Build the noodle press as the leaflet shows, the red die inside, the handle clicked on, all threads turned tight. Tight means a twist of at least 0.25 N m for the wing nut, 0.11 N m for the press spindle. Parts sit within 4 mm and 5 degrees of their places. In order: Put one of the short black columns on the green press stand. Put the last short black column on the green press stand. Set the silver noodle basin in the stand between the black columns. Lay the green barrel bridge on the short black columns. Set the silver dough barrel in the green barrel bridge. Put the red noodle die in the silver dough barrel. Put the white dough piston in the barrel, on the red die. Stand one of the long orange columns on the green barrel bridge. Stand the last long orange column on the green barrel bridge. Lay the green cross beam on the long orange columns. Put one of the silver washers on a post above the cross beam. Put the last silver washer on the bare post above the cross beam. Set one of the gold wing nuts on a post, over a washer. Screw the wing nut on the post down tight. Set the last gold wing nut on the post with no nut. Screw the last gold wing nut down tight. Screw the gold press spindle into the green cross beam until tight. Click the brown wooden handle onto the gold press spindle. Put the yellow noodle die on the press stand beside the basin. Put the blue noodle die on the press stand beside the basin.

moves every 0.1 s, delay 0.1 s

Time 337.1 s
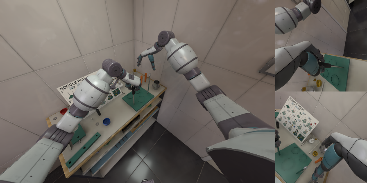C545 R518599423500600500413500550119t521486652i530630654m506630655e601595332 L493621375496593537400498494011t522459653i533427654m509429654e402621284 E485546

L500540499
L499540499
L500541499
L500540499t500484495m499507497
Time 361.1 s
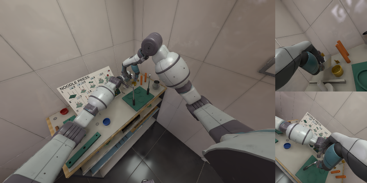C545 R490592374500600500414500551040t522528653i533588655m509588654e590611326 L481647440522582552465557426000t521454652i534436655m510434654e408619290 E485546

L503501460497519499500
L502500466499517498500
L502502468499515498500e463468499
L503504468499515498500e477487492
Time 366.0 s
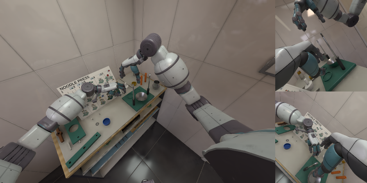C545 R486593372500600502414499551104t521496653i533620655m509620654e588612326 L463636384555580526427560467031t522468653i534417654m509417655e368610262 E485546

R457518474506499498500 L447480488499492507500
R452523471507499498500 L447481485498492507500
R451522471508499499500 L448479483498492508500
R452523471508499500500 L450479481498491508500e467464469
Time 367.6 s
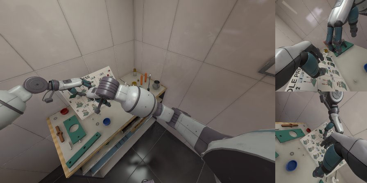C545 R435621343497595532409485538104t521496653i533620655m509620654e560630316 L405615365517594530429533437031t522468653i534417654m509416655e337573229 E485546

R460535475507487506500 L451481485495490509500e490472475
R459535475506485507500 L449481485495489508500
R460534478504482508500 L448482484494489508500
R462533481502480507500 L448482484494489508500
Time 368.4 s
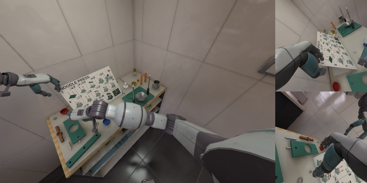C545 R403646328468590529405470490104t521496653i533620655m509620654e555632314 L362601353488598516448507415031t522468653i534417654m509416655e331556213 E485546

R468516494494480498500 L462492491495492505500
R469514495493480496500 L473495494497494504500
R469510496493481494500 L486498497
R470508497493482492500
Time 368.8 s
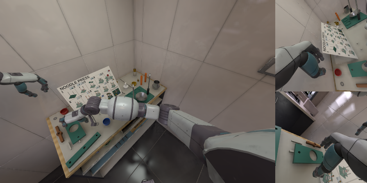C545 R390652324467594513410473467104t521496653i533620655m509620654e543620326 L350599350482598510455500411031t522468653i534417654m509416655e331554211 E485546

R470506496494483490500
R470505495495483488500
R469503493497483487500e438468506
R468503493498484487500e436459506
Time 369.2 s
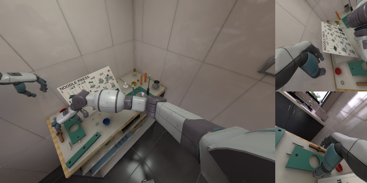C545 R378655321481598500417484447104t521496653i533620655m509620654e520608330 L350599350481598510455500411031t522468653i534417654m509416655e331554211 E485546

R469503493499486487500e435455502
R472502495499487487500e436457494
R478501495500490489500e447469487
R485500496501493492500e462482486
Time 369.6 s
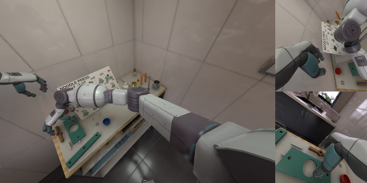C545 R368656319499600496427497432104t521496653i533620655m509620654e496592328 L350599350481598510455500411031t522468653i534417654m509416655e331554211 E485546

R492500497e480492491
R498499500500499499500e493497497
Re500499501
R501500500
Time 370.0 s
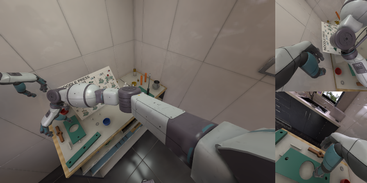C545 R366656318503600496429499430104t521496653i533620655m509620654e490590326 L350599350481598510455500411031t522468653i534417654m509416655e331554211 E485546

R501501500
R506504503
R514507506
R522511509
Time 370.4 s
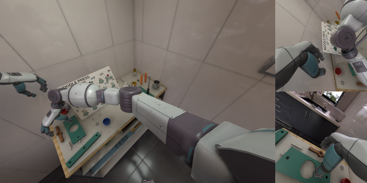C545 R369658319503600496429499430104t521496653i533620655m509620654e493591328 L350599350482598510455501411031t522468653i534417654m509416655e331554211 E485546

R525513510500499500500
R523515510
R517516507
R510516504
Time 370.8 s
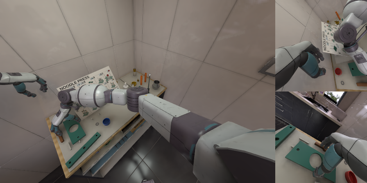C545 R377663323502600497429499429104t521496653i533620655m509620654e501595330 L350599350481598510455500411031t522468653i534417654m509416655e331554211 E485546

R506515502
R503514500
R502513500e499502498
Re498499499 L500500500
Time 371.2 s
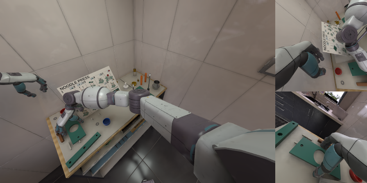C545 R379669323503600496429499429104t521496653i533620655m509620654e502598329 L350599350482598510455500411031t522468653i534417654m509416655e331554211 E485546

R500502501
hold
hold
Rt500502500i500499499m500498500
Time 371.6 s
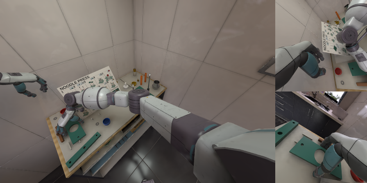C545 R379670324502600496429499429104t521496653i533620655m509620654e502597329 L350599350482598510455500411031t522468653i534417654m509416655e331554211 E485546

Rt500506500i500496500m500494500
Ri500495500
Rt500505500i500494500
Rt500505500i500495500m500494501
Rt500505500i500495500
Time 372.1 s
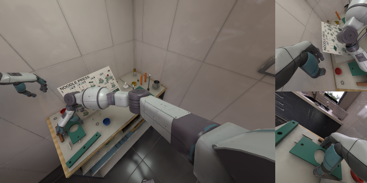C545 R379670324502600496429499429093t522502653i533614654m509616654e502597329 L350599350482598510455500411031t522468653i534417654m509416655e331554211 E485546

Rt500505500i500499500m500494500
Rt499500500m500495500
Rt500499500m500495500
Rt500502500m500499500
Rt501514500i500493500m500494500
Rt501525499i500488500m500489499
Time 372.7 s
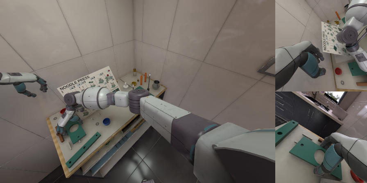C545 R379670324502600496429499429086t521506653i533612654m509613654e502597329 L350599350482598510455500411031t522468653i534417654m509416655e331554211 E485546

R500499500t502532498i499484501m500484499
R500491500
R500480500t502531497i499482500m499483499
R500468499
R502460495500501500500t502532497
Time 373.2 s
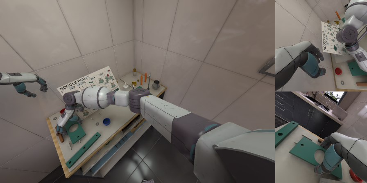C545 R380665324502600497429499429084t521507653i534611655m509612654e504595331 L350599350482598510455500411031t522468653i534417654m509416655e331554211 E485546

R505454487500503500500e514480519
R510450481501505501500e522473524 Le499497501
R519451479501508501500e531474526
R527453482501511501500e538477524
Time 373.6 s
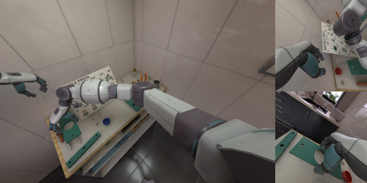C545 R382647318502600498426500433084t521507653i533611655m509611655e512585340 L350599350482598510455500411031t522468653i534417654m509416655e331553211 E485546

R535459491500513501500e545481523
R540463502500515501500e550482521
R544467515500516500500e553483518
R545472523500515500500e553484515
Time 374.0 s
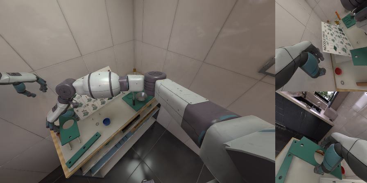C545 R397631316500600500414500449084t521507653i534611655m509611655e532578348 L350599350482598510455501411031t522468653i534417654m509416655e331553211 E485546

R544476528499514500500e553485512
R543479530499514500500
R543479532500514499500
R543480533500514499500
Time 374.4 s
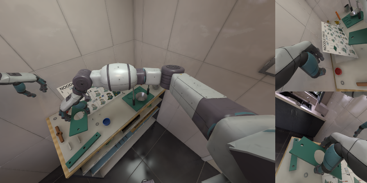C545 R414621327499600500406499467084t521507653i534611655m509611655e553572352 L350599350482598510455501411031t522468653i534417654m509416655e331553210 E485546

R542480532500514499500
R542480532500515499500e547484499
R543479532501515499500e547482498
R543478531501515499500e546483496
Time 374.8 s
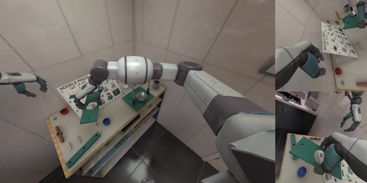C545 R432614340500600500401500488084t521507653i534611655m509611655e573567351 L350599350482598510455501411031t522468653i534417654m509416655e331553211 E485546

R544480529500515499500e545486493
R544479530500515499500e544485491
R544479530501515500500e543484490
R544482529501516499500e542486488
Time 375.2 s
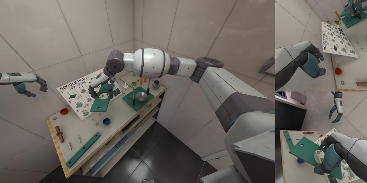C545 R450605353500600501400500509084t521507653i534611655m509611655e591561348 L350599350482598510455501411031t522468653i534417654m509416655e331553211 E485546

R545484529500516499500e541488487
R546483530500516499500e540487485
R547487530500516500500e539490483
R546489531500516500500e537492482
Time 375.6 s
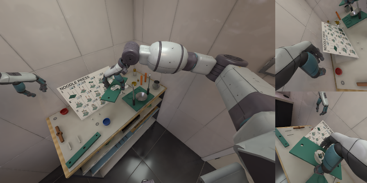C545 R471599366501600501406501534084t521507653i534611655m509611655e608557341 L350599350482598510455500411031t522468653i534417654m509416655e331553211 E485546

R546492532500516500500e535492481
R547496531500516500500e533494480
R547497531500515500500e532495480
R547499532501515500500e529496480
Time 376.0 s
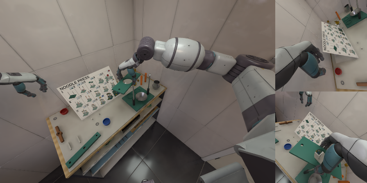C545 R488597377500600500415500552084t521507653i534611655m509611655e622554333 L350599350482598510455500411031t522468653i534417654m509416655e331553211 E485546

R545502531500515500500e525497481
R541503528500514500500e522497482
R532503522500511500500e516498487
R522503515500508500500e511500491
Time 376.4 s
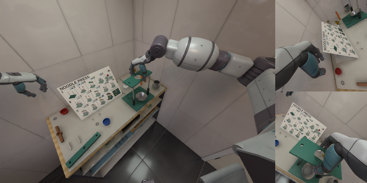C545 R505598389500600500427500568084t521507653i533611655m509611655e631554326 L350599350481598510455501411031t522468653i534417654m509416655e331553211 E485546

R511501507e506500496
Re502499498
hold
R499498500
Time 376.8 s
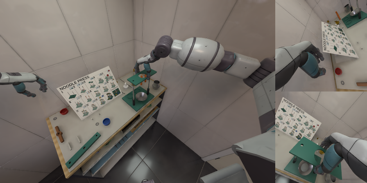C545 R510599392499600500430500572084t521507653i534611655m509611655e632554325 L350599350482598510455500411031t522468653i534417654m509416655e331553211 E485546

hold
hold
R499503499501500500500
R498508499
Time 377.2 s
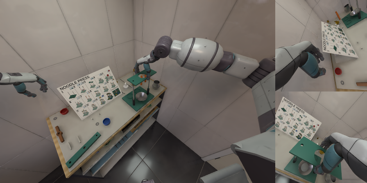C545 R509599392500600500430500572084t521507653i534611655m509611655e632554325 L350599350482598510455500411031t522468653i534417654m509416655e331553211 E485546

R499511498
R499508499
R500506500
R500506500
